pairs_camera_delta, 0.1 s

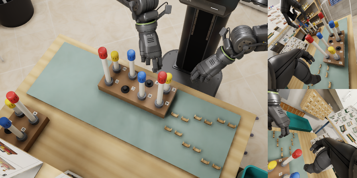R 65 -91 928, 3 46 89, 23 86 -45, 42, tips 13 12 104, 20 67 105, 5 67 105, -9 34 54, -18 32 49. L 241 -45 1009, 3 46 89, 92 -36 16, 42, tips 12 -12 104, 20 -67 105, 5 -67 105, -9 -33 55, -18 -32 50. Base. Camera 1155, -3 -46 -89

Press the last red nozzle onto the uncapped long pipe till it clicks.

R: position x=-19 y=-15 z=-11 rotation rx=+0.1 ry=-0.1 rz=+0.0 grip=+1 thumb thumb_x=+0 thumb_y=+0 thumb_z=+0 index index_x=+0 index_y=+1 index_z=+0 middle middle_x=+0 middle_y=+0 middle_z=+0 ring ring_x=+0 ring_y=+0 ring_z=+1 little little_x=+0 little_y=+0 little_z=+1 | L: position x=+0 y=+0 z=+0 rotation rx=+0.0 ry=+0.1 rz=-0.1 grip=-1 thumb thumb_x=+0 thumb_y=+1 thumb_z=+0 index index_x=+0 index_y=+0 index_z=+0 middle middle_x=+0 middle_y=+0 middle_z=+0 ring ring_x=+0 ring_y=+0 ring_z=+0 little little_x=+0 little_y=+0 little_z=+0 | base forward=+0 left=+0 turn_left=+0.0
